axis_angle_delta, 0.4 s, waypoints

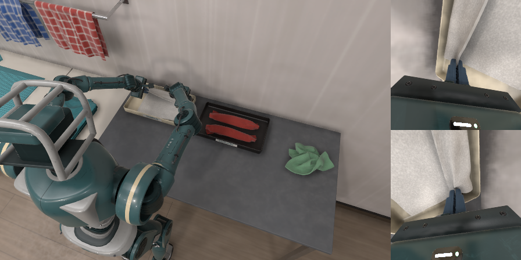R 678 -95 36, 40 -1 -92, 92 1 40, 2. L 687 153 38, 53 0 -85, -85 -1 -53, 3. Base. Camera -145 -474 1122, 52 21 -83, 34 -94 -3

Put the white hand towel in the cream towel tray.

right position: -0.5 -0.1 -0.5; rotation: 0.02 0.92 -0.38 1.3; gripper: 0.0
left position: -0.4 0.1 -0.4; rotation: 0.53 -0.21 0.82 0.3; gripper: 0.0
base: 0.0 0.0 0.0
